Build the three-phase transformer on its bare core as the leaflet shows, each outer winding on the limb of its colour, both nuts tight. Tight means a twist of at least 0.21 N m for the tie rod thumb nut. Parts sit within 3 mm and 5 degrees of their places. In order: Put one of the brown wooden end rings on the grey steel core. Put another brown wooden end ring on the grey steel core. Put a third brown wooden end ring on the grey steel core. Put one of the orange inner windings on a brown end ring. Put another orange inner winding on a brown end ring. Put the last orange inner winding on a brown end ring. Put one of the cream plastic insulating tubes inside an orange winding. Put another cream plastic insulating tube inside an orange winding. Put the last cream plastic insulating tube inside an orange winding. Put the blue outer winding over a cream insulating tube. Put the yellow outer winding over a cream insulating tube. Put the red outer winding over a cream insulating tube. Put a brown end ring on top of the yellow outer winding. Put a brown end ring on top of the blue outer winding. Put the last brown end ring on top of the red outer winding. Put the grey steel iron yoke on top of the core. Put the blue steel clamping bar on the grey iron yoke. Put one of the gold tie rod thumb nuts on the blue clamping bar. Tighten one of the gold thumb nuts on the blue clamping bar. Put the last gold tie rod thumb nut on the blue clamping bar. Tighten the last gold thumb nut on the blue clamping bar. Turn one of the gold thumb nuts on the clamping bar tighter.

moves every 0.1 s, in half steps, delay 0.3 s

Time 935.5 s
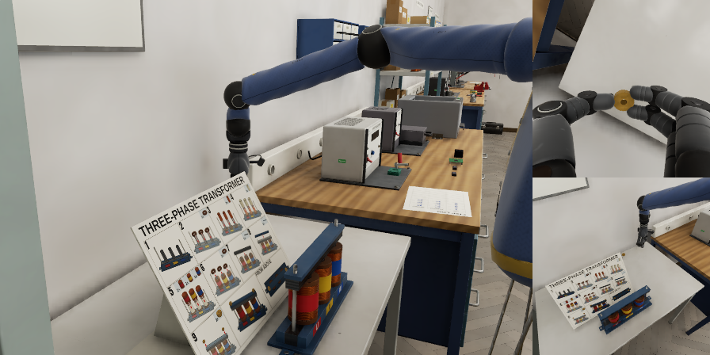C515 R482616620500600501511501401018t500480657i515521659m485519658e582492601

R554462406497474497500e538468518
R553460405497474497500e529470513
R556464405497474497500t500507496m500494497e528474511
R553464405497474497500e526474510
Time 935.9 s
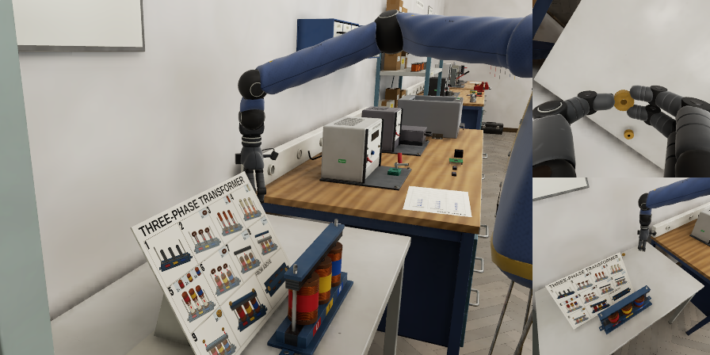C515 R493608602499600502529502404018t500480657i515521659m485519658e594482607

R553468405497474497500i500492497e519480506
R553466402497474497500e516478503
R554468403499474499500e516476503
R554468403499474499500
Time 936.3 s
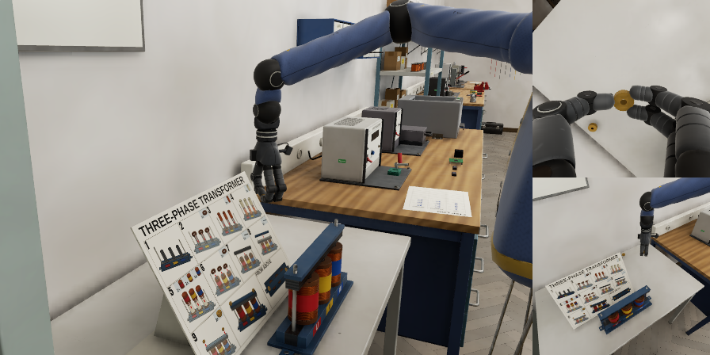C515 R503601585499600501544501410018t500479657i515521659m485519658e601475610

R554470403497474497500
R555472402497472497500
R554470403499472499500e497478492
R554472403499474499500e491478489
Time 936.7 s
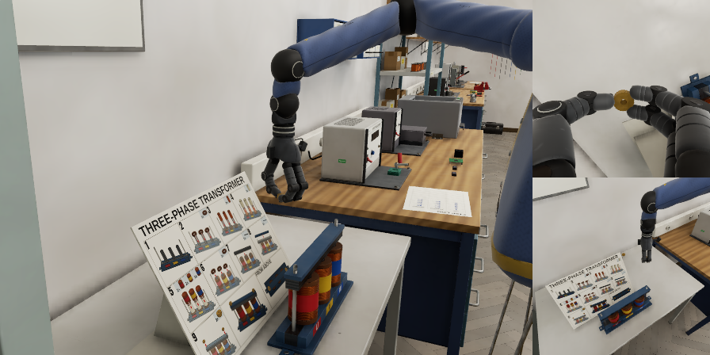C515 R516594564499600501562501422018t500479657i515521659m485519658e604469611

R554472401499474499500e487480488
R555474402498474496500e482484487
R555476402498472496500e476482481
R555478402499472499500
